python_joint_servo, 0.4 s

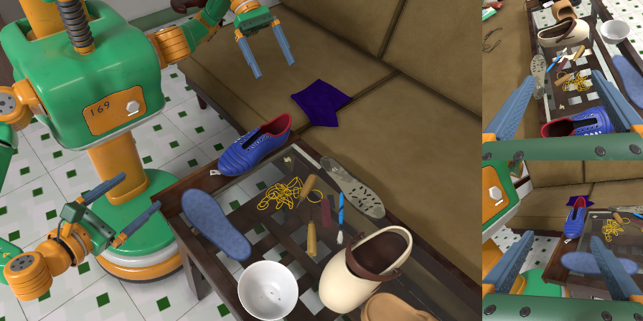R joints 55 46 -45 83 -42 91 -59, 319 -59 698, -36 89 -27, 92 29 -28, 80. L joints 123 135 -62 131 -65 90 -9, 242 354 767, 81 -9 -58, -16 -99 -6, 80. Torso joints 445. Camera 755 -148 1273, -50 40 -77, 61 79 1
right.servo_j([0.960, 0.804, -0.790, 1.457, -0.730, 1.589, -1.037])
right.gripper.move(0.080)
left.servo_j([2.155, 2.363, -1.084, 2.279, -1.139, 1.576, -0.165])
left.gripper.move(0.080)
torso.move(0.445)

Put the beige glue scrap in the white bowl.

right.servo_j([0.968, 0.805, -0.787, 1.464, -0.727, 1.588, -1.023])
left.servo_j([2.147, 2.350, -1.070, 2.275, -1.134, 1.580, -0.154])
torso.move(0.404)
